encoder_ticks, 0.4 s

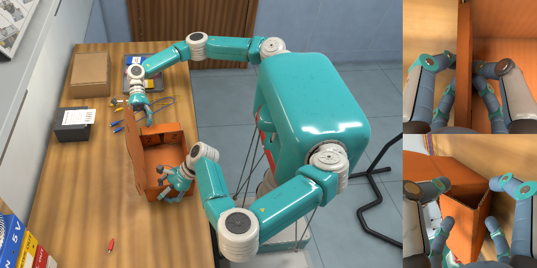R joints 71 47 -66 66 -34 61 -40, 571 -108 67, -3 90 -43, -66 -34 -67, 62, tips 0 -38 123, 38 0 123, 0 38 123, -38 0 123. L joints 84 50 -83 121 -134 85 53, 501 164 25, 62 9 -78, 62 -67 41, 12, tips 0 9 121, 18 0 120, 0 -16 121, -11 0 119. Torso joints 375. Base. Camera 474 725 958, -11 -65 -75, -99 12 3
2854,2580,1301,2796,1662,2737,1597,62,0,-38,123,38,0,123,0,38,123,-38,0,123,2999,2619,1104,3420,526,3014,2655,12,0,9,121,18,0,120,0,-16,121,-11,0,119,375,0,0,2048

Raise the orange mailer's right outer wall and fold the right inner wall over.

2869,2558,1273,2803,1670,2702,1603,62,0,-38,123,37,0,123,0,38,123,-38,0,123,2984,2616,1089,3421,490,3006,2668,0,0,5,119,13,0,118,0,-11,118,-10,0,118,375,0,0,2048
